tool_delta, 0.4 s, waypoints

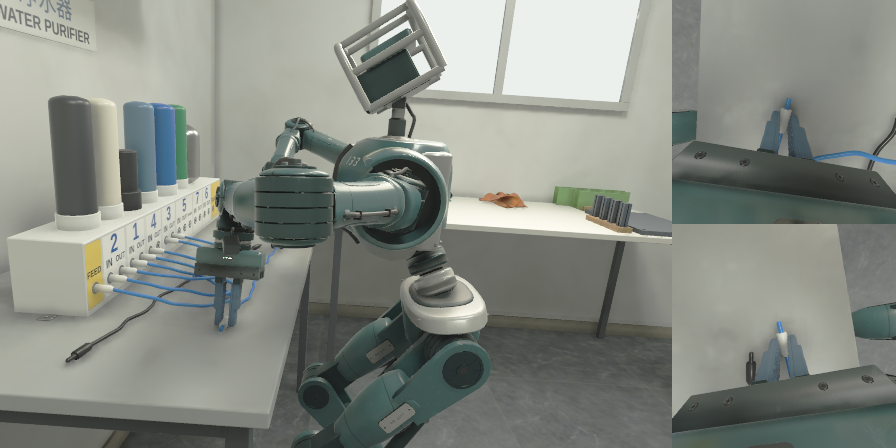R -140 349 1179, 2 96 27, 100 0 -6, 12. L -169 349 705, -3 97 -24, -100 -2 5, 12. Base. Camera 363, 2 23 97, 100 -7 0

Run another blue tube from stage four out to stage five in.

R517457392514500456488 L469541386487500543488 B500500500
